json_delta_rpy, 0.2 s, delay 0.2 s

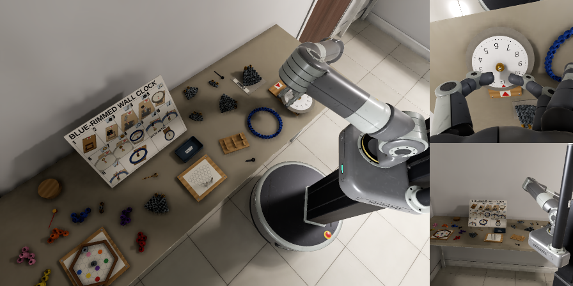R 265 -365 87, 0 0 -100, 73 68 0, 27, tips 0 -26 158, 30 124 157, 0 24 160, -30 124 157. Base. Camera 601 480 1049, 2 -43 -90, -97 -21 8

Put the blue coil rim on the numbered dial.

{"arm": {"position": {"x": -1.2, "y": 7.8, "z": 7.0}, "rotation": {"roll": 0.0, "pitch": 0.0, "yaw": 2.0}, "thumb": {"thumb_x": 0.0, "thumb_y": 1.3, "thumb_z": -0.1}, "middle": {"middle_x": 0.0, "middle_y": -1.1, "middle_z": 0.1}}}
